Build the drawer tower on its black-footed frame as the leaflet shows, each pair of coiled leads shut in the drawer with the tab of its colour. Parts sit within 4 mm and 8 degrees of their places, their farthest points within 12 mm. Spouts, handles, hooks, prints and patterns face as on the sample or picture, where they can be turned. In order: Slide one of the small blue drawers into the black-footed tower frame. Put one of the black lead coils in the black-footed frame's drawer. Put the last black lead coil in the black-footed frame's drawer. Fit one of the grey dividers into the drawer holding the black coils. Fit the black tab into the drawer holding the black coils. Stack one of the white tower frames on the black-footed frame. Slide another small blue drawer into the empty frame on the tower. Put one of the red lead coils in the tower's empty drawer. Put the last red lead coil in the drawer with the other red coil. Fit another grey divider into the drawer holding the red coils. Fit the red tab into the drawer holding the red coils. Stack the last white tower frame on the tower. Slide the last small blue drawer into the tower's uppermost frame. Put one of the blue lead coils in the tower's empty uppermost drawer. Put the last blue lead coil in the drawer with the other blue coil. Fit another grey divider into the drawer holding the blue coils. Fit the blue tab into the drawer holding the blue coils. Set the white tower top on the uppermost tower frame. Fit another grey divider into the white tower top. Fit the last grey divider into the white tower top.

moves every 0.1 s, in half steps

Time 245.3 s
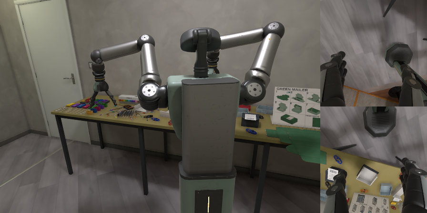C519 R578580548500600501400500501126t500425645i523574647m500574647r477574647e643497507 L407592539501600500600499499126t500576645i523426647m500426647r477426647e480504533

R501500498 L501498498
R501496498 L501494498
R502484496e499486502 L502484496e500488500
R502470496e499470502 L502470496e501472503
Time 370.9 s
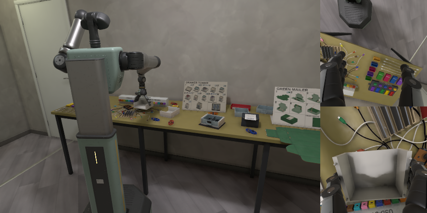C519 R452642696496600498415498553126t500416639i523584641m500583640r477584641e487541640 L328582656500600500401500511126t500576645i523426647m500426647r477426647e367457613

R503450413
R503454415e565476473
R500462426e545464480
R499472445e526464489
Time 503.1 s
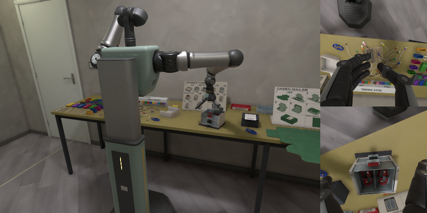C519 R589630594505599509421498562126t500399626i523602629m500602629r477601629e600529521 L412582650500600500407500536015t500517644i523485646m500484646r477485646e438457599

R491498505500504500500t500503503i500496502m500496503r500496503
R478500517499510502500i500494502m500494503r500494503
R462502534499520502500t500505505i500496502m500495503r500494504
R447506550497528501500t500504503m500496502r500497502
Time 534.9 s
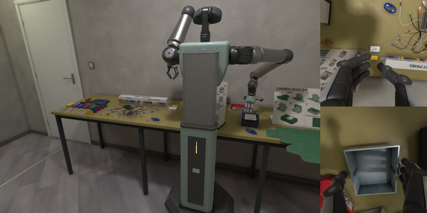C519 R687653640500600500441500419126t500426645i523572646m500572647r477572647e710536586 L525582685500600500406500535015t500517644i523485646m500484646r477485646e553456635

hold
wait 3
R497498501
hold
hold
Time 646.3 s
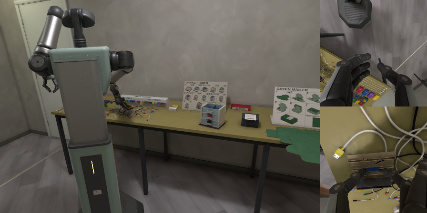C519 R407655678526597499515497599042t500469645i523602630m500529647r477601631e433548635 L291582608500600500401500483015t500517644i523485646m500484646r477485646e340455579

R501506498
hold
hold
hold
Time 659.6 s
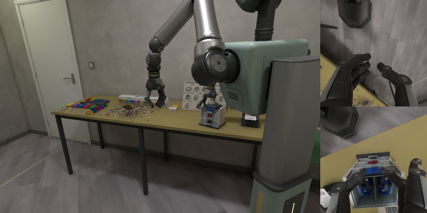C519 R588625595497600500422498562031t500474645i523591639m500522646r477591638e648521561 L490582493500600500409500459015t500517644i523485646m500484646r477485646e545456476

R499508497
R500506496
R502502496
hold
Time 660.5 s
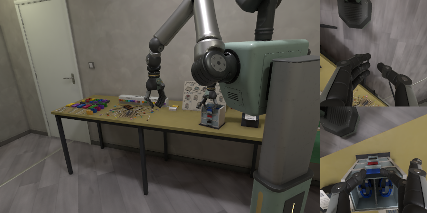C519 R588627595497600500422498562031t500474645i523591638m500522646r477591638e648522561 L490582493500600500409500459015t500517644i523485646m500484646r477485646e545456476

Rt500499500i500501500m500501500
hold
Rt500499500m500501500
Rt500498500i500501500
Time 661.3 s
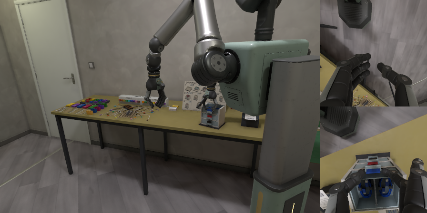C519 R588627595497600500422498562043t500469645i523593637m500529647r477595635e648522561 L490582493500600500409500459015t500517644i523485646m500484646r477485646e545456476

Ri500504496r500506495
Ri500504497r500504497
R501496498i500505496
R501488498i500504497
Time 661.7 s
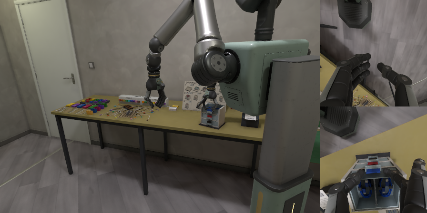C519 R588627595497600500422498562045t500468645i523596635m500531647r477601631e648522561 L490582493500600500409500459015t500517644i523485646m500484646r477485646e545456476

R499476497i500504497
R500464496i500504497r500501499
R500458496i500504496e499474497
R498460495i500504496e497472497
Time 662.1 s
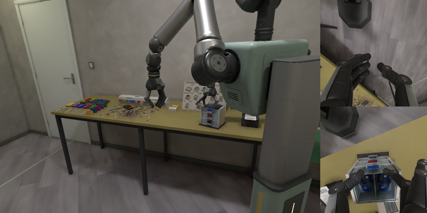C519 R588620594497600500422498562045t500468645i523599632m500531647r477602629e649518561 L490582493500600500409500459015t500517644i523485646m500484646r477485646e545455476

R498470495
R500484496
hold
R501498498
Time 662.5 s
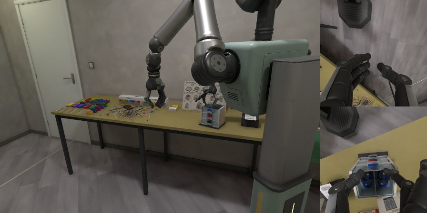C519 R587616594497600500422498562045t500468645i523602629m500531647r477602629e649515561 L490582493500600500409500459015t500517644i523485646m500484646r477485646e545456476

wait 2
Rt500499500m500501500
Rt500488502m500511502
Rt500464500m500535500
Rt500444489m500557490r500500499
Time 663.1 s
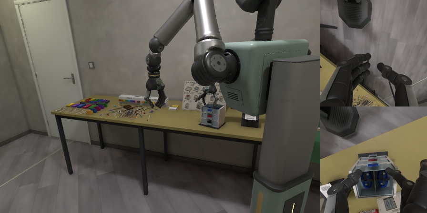C519 R587616594497600500422498562068t500457647i523602629m500543649r477602629e649515561 L490582493500600500409500459015t500517644i523485646m500484646r477485646e545456476

Rt500443480i500500499m500552485
Rt500458479m500535484
Rm500521486
Rm500511492
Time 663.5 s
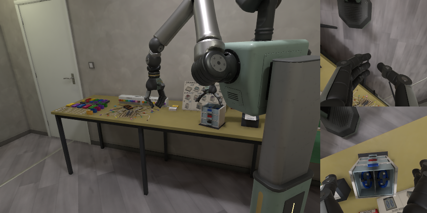C519 R587616594497600500422498562126t500405631i523601630m500596633r477602629e649515561 L490582493500600500409500459015t500517644i523485646m500484646r477485646e545456476

hold
hold
hold
R501482498t500500501i500498501m500498501r500498501
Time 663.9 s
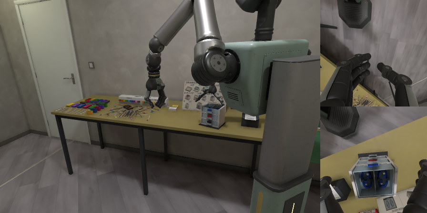C519 R587616594497600500422498562126t500398626i523600630m500602629r477602629e649515561 L490582493500600500409500459015t500517644i523485646m500484646r477485646e545456476

R501462498t500504504i500494503m500494503r500494503
R501436498t500505505i500495503m500494504r500494504
R502418496t500504503i500498501m500499501r500499501
R499406497t500508505i500497502m500497502r500497502
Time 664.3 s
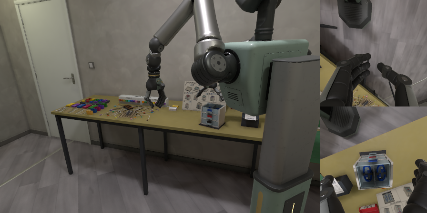C519 R588604594497600500422498562126t500402629i523595633m500596633r477596633e651509560 L490582493500600500409500459015t500517644i523485646m500484646r477485646e545456476

R499410497t500502501i500501500m500499500r500499500e499450487
R501428498500500500500i500500499e495450485
R501452498i500501499e490460487
R501474498e490478492
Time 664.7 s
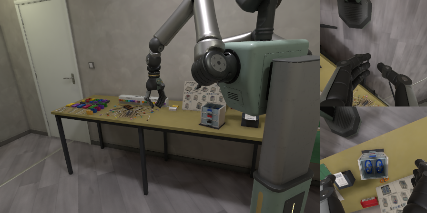C519 R587589594497600501422497562126t500405631i523594634m500594633r477594634e652499557 L490582493500600500409500459015t500517644i523485646m500484646r477485646e544455476

Rm500501500
hold
hold
B500498500
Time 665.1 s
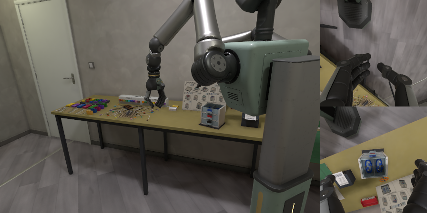C519 R588588594497600500422498562126t500404631i523594634m500595633r477594634e651498556 L490582493500600500409500459015t500517644i523485646m500484646r477485646e545456476

B500494498
B500486496
B499478494
B499471492
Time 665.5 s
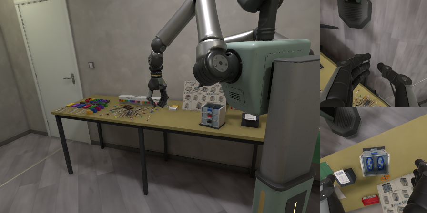C519 R593587596498600501422498563126t500404631i523594633m500595633r477594634e658498558 L495582495500600500408500460015t500517644i523485646m500484646r477485646e550456479

B499465490
B499458489
B498453487
B497447485
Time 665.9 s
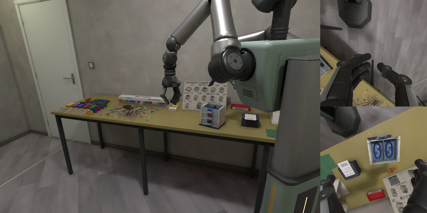C519 R616588603497600501424498565126t500404631i523594633m500595633r477594634e678498562 L514582506500600500407500464015t500517644i523485646m500484646r477485646e568456487

B497443484
B498439483
B498437482
B497433481
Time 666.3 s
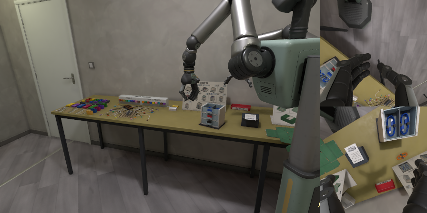C519 R649588611497600501428497569126t500404631i523594633m500595633r477594634e709498567 L542582519500600500405500468015t500517644i523485646m500484646r477485646e595456498

B497431481
R502498496 B497430481
B497432481
B496431481
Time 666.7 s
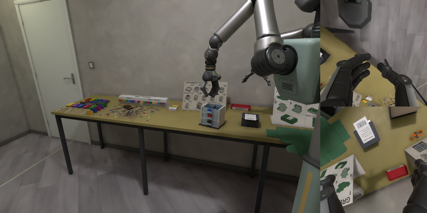C519 R687588619497600501432498573126t500404631i523594633m500595633r477594634e745498572 L576582534500600500403500474015t500517644i523485646m500484646r477485646e627456509

B497434482
B497437482
B498440483
B498442484
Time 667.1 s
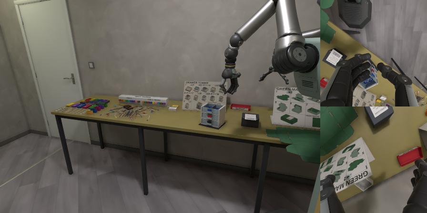C519 R724588624497600501436497577126t500404631i523594633m500595633r477594634e778498574 L608582545499600500402499479015t500517644i523485646m500484646r477485646e657456517

B498447486
B498453487
B498459488
B499465490
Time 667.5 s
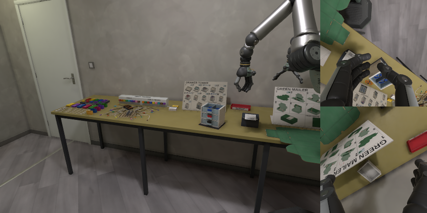C519 R751588626497600501439497579126t500404631i523594633m500595633r477594634e803498574 L632582552499600500401499483015t500517644i523485646m500484646r477485646e680456523

B499472492
B499478494
B499486496
B500493498
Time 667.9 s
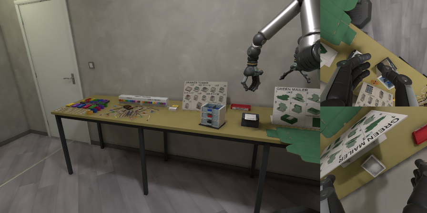C519 R764588627497600501441497581126t500404631i523594633m500595633r477594634e815498574 L643582555499600500401499485015t500517644i523485646m500484646r477485646e691456525

hold
hold
hold
hold
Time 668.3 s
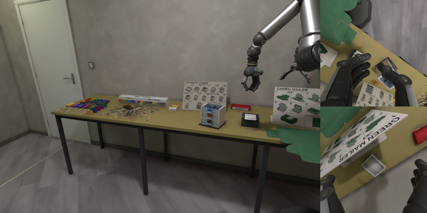C519 R763588627497600501441498581126t500404631i523594633m500595633r477594634e815498574 L643582555500600500401500485015t500517644i523485646m500484646r477485646e691456525

hold
R516496509500504500500
R526494521500510500500
R535504532500518500500
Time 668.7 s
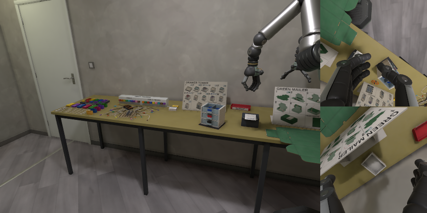C519 R767587629497600501444497583126t500404631i523594633m500595633r477594634e816498574 L643582555500600500401500485015t500517644i523485646m500484646r477485646e691456525

R543520537499526502500
R553540544499532502500
R556556547500534500500
R547570539500534500500
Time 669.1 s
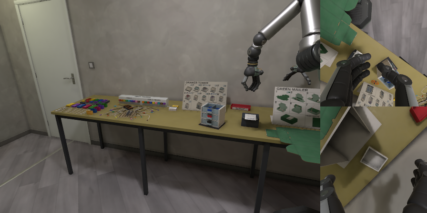C519 R777595639497600501464498593126t500404631i523594633m500595633r477594634e816505576 L643582555500600500401500485015t500517644i523485646m500484646r477485646e691456525

R532576526502534501500
R520582515502534501500e493554512
R512590507502536501500
R507596503502536501500
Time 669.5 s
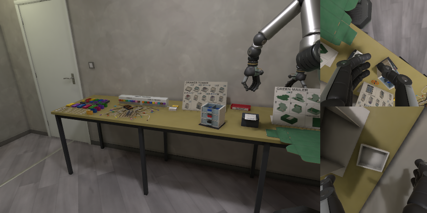C519 R782614644496600502489498599126t500404631i523594633m500595633r477594634e816517579 L643582555500600500401500485015t500517644i523485646m500484646r477485646e691456525

R506600502501534503500
R504600502501534503500
R504592502502532501500
R504572500502524501500
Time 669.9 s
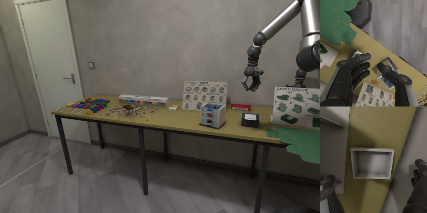C519 R784635645495600503515498599126t500404631i523594633m500595633r477594634e813533580 L643582555500600500401500485015t500517644i523485646m500484646r477485646e691456525

R503548499502516501500
R501522498
R500504496500502500500
hold
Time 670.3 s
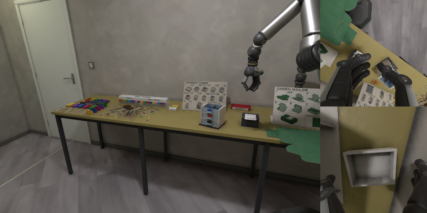C519 R784642646495600503522498598126t500404631i523594633m500595633r477594634e811538579 L643582555500600500401500485015t500517644i523485646m500484646r477485646e691456525

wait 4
R499496497
hold
hold
hold
R500514489500502500500e494504500
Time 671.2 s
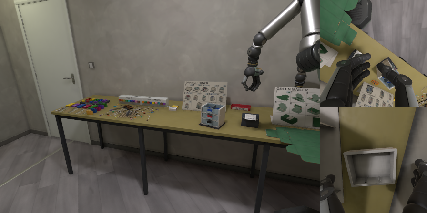C519 R784642646495600503522498598126t500404631i523594633m500595633r477594634e811538580 L643582555500600500401500485015t500517644i523485646m500484646r477485646e691456525

R500530485
R499544487
R499548493
R499542497
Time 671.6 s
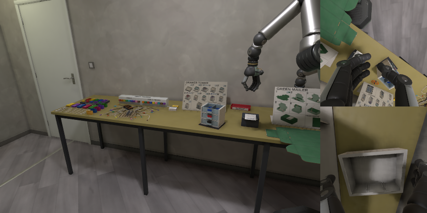C519 R784652644495600503523498597126t500404631i523594633m500595633r477594634e809542579 L643582555500600500401500485015t500517644i523485646m500484646r477485646e691456525

R501528498
R499512497
R500502496
hold
hold
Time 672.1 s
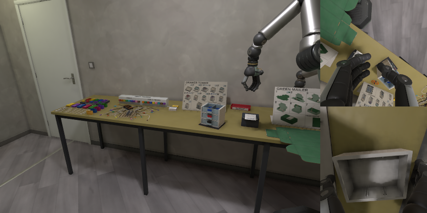C519 R784655644495600503523498597126t500404631i523594634m500595633r477594634e807546579 L643582555500600500401500485015t500517644i523485646m500484646r477485646e691456525

hold
Rt500500501i500498501r500498501
Rt500504503i500494504m500496502r500494504
Rt500507506i500491506m500492505r500491506
Rt500510508i500489508m500489507r500489508
Rt500511508i500488508m500490507r500489508
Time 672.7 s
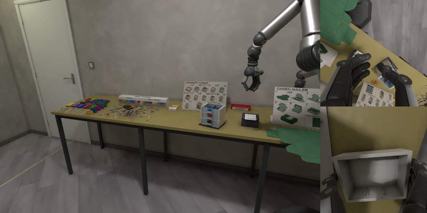C519 R784655644495600503523498597126t500411637i523585640m500587639r477585640e807546579 L643582555500600500401500485015t500517644i523485646m500484646r477485646e691456525

Rt500512508i500489507m500490507r500496503
Rt500503502i500499501m500496503r500499501
Rt500512506i500495502m500496501r500493503
Rt500523509i500488504m500490503r500486505
Rt500532511i500483506m500486505r500482507
Rt500531511m500486506
Ri500483507r500483507
Rr500482507
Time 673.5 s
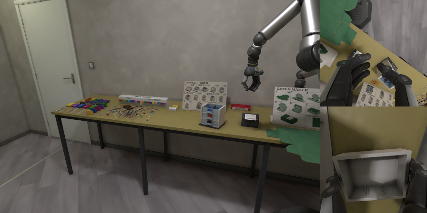C519 R784655644495600503523498597126t500415639i523583641m500583641r477583641e807546579 L643582555500600500401500485015t500517644i523485646m500484646r477485646e691456525

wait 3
R499498497
R499490497
R499478497
R500460496
R499448493t500528510i500482507m500485506
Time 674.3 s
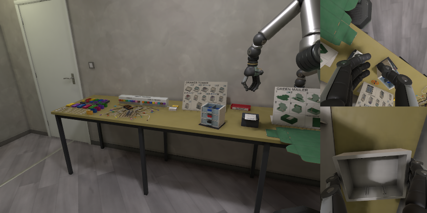C519 R784651644495600503523498597126t500415639i523583641m500583641r477583641e810543579 L643582555500600500401500485015t500517644i523485646m500484646r477485646e691456525

R495442491
R492446488
R491458490
R494470493e499480502
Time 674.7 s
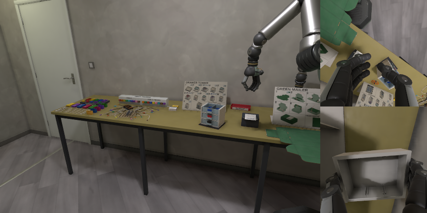C519 R782640642495600503523498597126t500415639i523583641m500583641r477583641e815536579 L643582555500600500401500485015t500517644i523485646m500484646r477485646e691456525

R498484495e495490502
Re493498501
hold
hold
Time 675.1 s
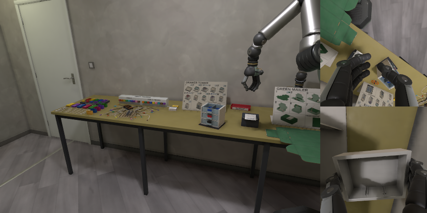C519 R782638642495600503523498597126t500415639i523583641m500583641r477583641e815534579 L643582555500600500401500485015t500517644i523485646m500484646r477485646e691456525

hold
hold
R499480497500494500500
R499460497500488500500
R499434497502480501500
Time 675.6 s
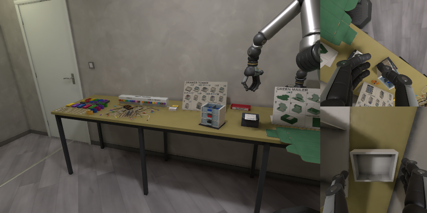C519 R782633642495600503517498599121t500434647i523569647m500572646r477570647e816531579 L643582555500600500401500485015t500517644i523485646m500484646r477485646e691456525

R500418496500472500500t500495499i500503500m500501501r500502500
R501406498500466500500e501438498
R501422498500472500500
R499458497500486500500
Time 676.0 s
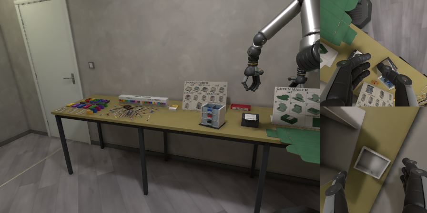C519 R782616642494600503496497600126t500425645i523575646m500576646r477574646e819519578 L643582555500600500401500485015t500517644i523485646m500484646r477485646e691455525

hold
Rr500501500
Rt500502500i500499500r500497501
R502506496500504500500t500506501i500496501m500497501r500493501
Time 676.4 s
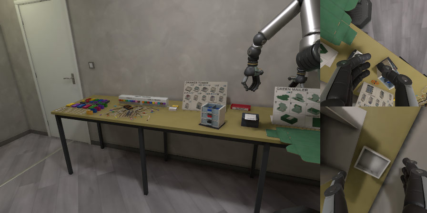C519 R782616642494600502496498600126t500425644i523575646m500576646r477574646e819519578 L643582555500600500401500485015t500517644i523485646m500484646r477485646e691455525

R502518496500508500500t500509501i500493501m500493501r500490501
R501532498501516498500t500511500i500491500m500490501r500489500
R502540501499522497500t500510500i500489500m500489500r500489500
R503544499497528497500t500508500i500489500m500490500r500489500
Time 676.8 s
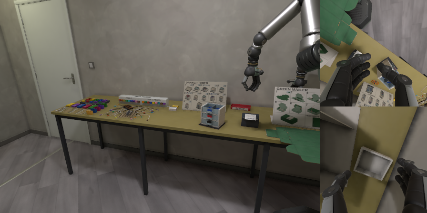C519 R783624642496600502509499600109t500437645i523563647m500563647r477560647e817523579 L643582555500600500401500485015t500517644i523485646m500484646r477485646e691455525

R503546499497532497500t500507500i500489500m500490500r500489500
R503544499500534496500i500489500m500490500r500495500
R503544499500534496500t500505500i500496500m500490500r500495500
R503544499499530497500t500506500i500495500m500495500
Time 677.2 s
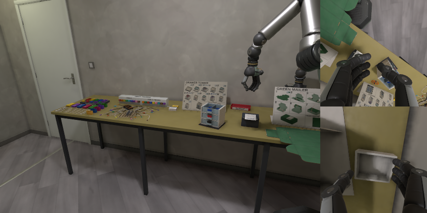C519 R783634643499600501534500594091t500443646i523553647m500552647r477551647e813531580 L643582555500600500401500485015t500517644i523485646m500484646r477485646e691455525

R503546499499528497500t500504500i500499500m500499500r500499500
R502540501499524497500t500506500i500493500m500495500r500494500
R501532498499516497500t500499499i500499500m500498500r500498500
R501518498500508500500t500501499i500499500r500499500
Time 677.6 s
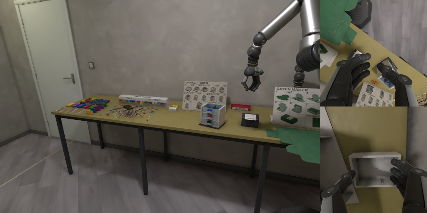C519 R784642643500600499548500588085t500446645i523549647m500549647r477548647e808539580 L643582555500600500401500485015t500517644i523485646m500484646r477485646e691455525

Rt500502500i500499500m500499500r500499500
R502498496t500513500i500493500m500494500r500494500
Rt500502500i500501500m500501500r500501500
Rt500501500i500502500m500502500
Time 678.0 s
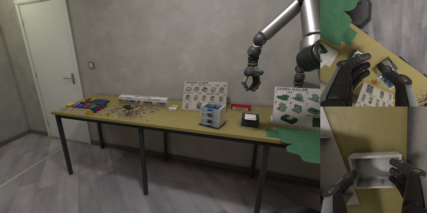C519 R784643643500600500548500588077t500452645i523547647m500547647r477546647e808540580 L643582555500600500401500485015t500517644i523485646m500484646r477485646e691455525

Rt500497500m500503500
hold
hold
R509506495501504498500
R516516492501506498500
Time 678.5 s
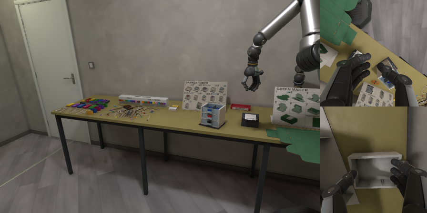C519 R784643643500600500549500587081t500450645i523549647m500549647r477549647e808540580 L643582555500600500401500485015t500517644i523485646m500484646r477485646e691455525

R517532490500506500500
R513544490
R507544494
R502536496e470542494
